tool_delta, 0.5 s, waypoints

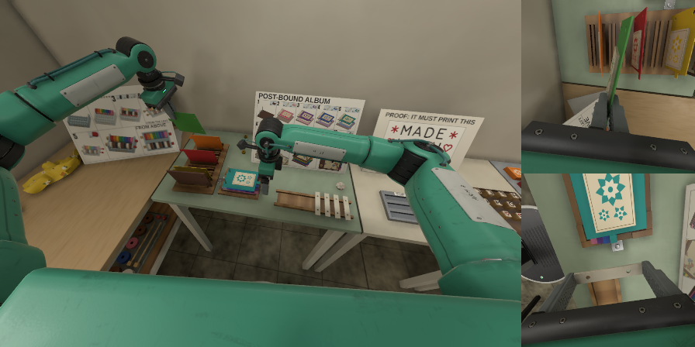R 27 508 392, 1 100 0, 18 -1 98, 100. L -325 362 584, 4 98 19, -30 19 -94, 5. Camera 1392, 0 77 64, 100 0 0

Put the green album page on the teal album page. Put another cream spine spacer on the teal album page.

R648522489499501499494 L442527473511529542495
